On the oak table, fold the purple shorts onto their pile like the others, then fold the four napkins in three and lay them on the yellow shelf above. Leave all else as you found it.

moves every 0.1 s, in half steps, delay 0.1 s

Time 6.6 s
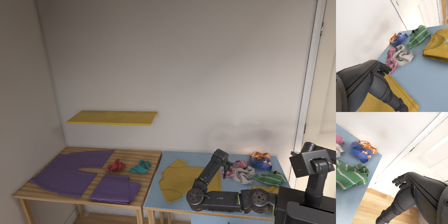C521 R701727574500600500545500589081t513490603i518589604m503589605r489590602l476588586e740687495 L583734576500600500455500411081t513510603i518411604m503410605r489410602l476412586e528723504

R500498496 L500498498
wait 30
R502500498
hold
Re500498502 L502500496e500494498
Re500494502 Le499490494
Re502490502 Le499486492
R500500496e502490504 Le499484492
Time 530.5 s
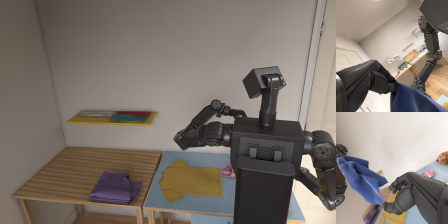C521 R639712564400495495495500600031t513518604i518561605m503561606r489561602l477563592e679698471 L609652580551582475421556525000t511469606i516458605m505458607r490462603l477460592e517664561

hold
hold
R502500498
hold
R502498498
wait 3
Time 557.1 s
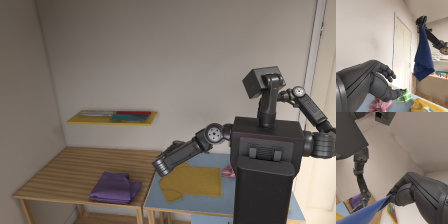C521 R627622569431572512428433484000t508535604i515539604m503541606r489538602l476540592e701651519 L557694583582551474447549431027t513480605i520441606m505442606r492466556l482467550e488671510

hold
hold
hold
hold
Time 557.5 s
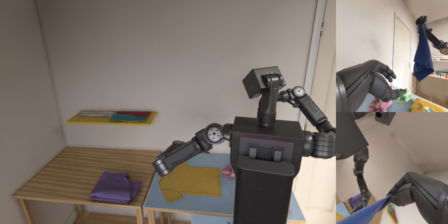C521 R627622569431572512428433484000t508535604i515539604m503541606r489538602l476540592e701651519 L557694583582551474447549431027t513480605i520441606m505442606r492466556l482467550e488671510

hold
hold
hold
hold
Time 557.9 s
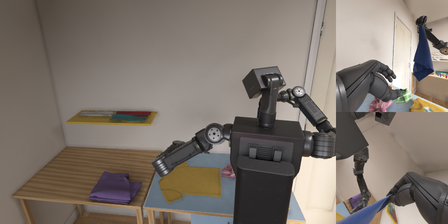C521 R627622569431572512428433484000t508535604i515539604m503541606r489538602l476540592e701651519 L557694583582551474447549431027t513480605i520441606m505442606r492466556l482467550e488671510

hold
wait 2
L504500496494500499500
L506500497486502499500
L510502497476504498500
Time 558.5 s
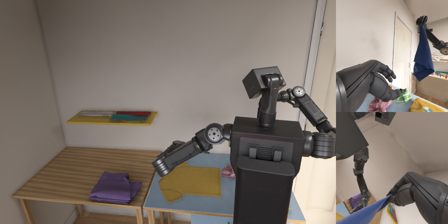C521 R627622569431572512428433484000t508535604i515539604m503541606r489538602l476540592e701651519 L558695583582551473447548430027t513480605i520441606m505442606r492466556l482467550e488671510

L512504499468508499500e505502527
L516506500462508498500
L516506498460508498500
L519504496460508496500
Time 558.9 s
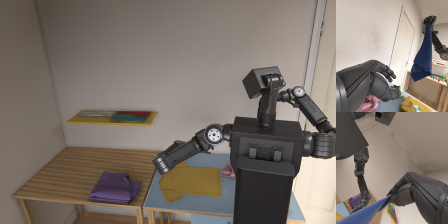C521 R627622570431572512428433484000t508535604i515539604m503541606r489538602l476540592e701651519 L560695583581542460444534424027t513480605i520441606m505442606r492466556l482467550e488671514

L519504496462508496500
L520504498462508498500
L520504498462508498500
L522504496462508498500
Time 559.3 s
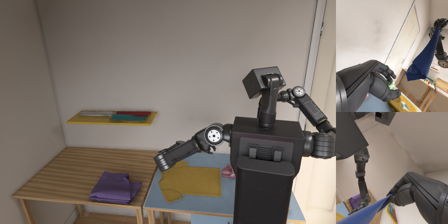C521 R627622569431572512428433484000t508535604i515539604m503541606r489538602l476540592e701651519 L563696582580531448441519421027t513480605i520441606m505442606r492466556l482467550e489671519

L522504496462510496500
L522504496462510496500
L522504496462508498500
L525502494462508498500
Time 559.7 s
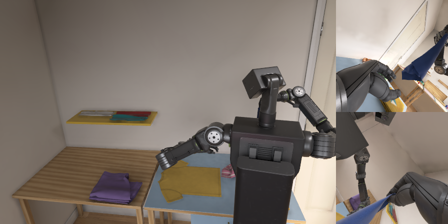C521 R627622570431572512428433484000t508535604i515539604m503541606r489538602l476540592e701651519 L566697582577515438437502423027t513480605i520441606m505442606r492466556l482467550e492672524

L527502495460508498500
L527502495460508496500e520508524
L527504495462508498500e520508524
L527504495462508498500e520510522
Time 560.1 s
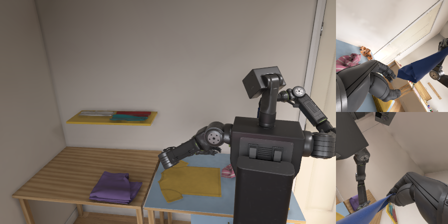C521 R627622569431572512428433484000t508535604i515539604m503541606r489538602l476540592e701651519 L571697581573496432432483429027t513480605i520441606m505442606r492466556l482467550e495674528

L529504495462508498500
L529504493462508496500
L529504493462508496500
L529502493462508496500
